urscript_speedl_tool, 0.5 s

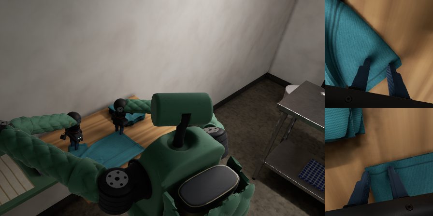R -109 1319 1490, 0 100 0, 73 0 -68, 32. L -354 1319 1315, 0 100 0, -74 0 68, 30. Camera 2153, 8 59 80, 99 -13 0

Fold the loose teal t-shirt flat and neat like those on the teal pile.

speedl(in_tool([0.000, 0.007, 0.000, 0.01, 0.01, 0.00]), a=5) # right
rq_move(204) # right
speedl(in_tool([0.002, 0.001, 0.003, 0.00, 0.00, 0.00]), a=5) # left
rq_move(208) # left
